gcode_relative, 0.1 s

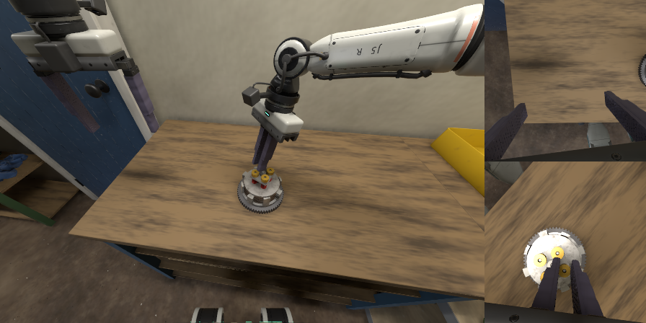R 468 -49 122, -9 18 -98, 91 42 0, 18. L 463 269 251, 0 0 -100, 0 -100 0, 128. Base. Head 0 46. Camera 151 0 456, 70 0 -72, 0 -100 0

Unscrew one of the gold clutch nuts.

T1 G91 G1 X-1.6 Y-1.3 Z0.1 A0.1 B-0.4 C13.0 S0.0
